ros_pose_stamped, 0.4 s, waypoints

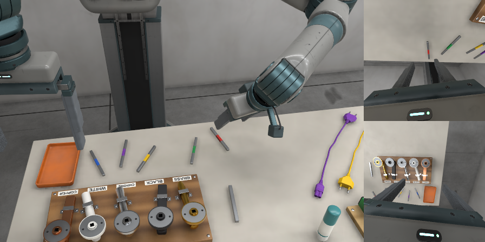R 729 -72 1049, 0 0 -100, 0 -100 0, 128. L 483 316 879, -53 -22 -82, 39 -92 0, 67. Camera 1160 168 1456, -76 2 -65, 3 100 -1
right_pose: {position: {x: 0.7286, y: -0.0716, z: 1.0491}, orientation: {x: 1.000, y: -0.001, z: -0.001, w: 0.001}}
right_gripper: {position: 0.1280}
left_pose: {position: {x: 0.4828, y: 0.3162, z: 0.8787}, orientation: {x: 0.934, y: 0.189, z: -0.296, w: 0.060}}
left_gripper: {position: 0.0672}

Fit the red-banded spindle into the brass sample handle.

right_pose: {position: {x: 0.7288, y: -0.0717, z: 1.0489}, orientation: {x: 1.000, y: 0.000, z: 0.000, w: 0.000}}
left_pose: {position: {x: 0.4948, y: 0.2988, z: 0.8277}, orientation: {x: 0.935, y: 0.188, z: -0.294, w: 0.059}}
left_gripper: {position: 0.0192}
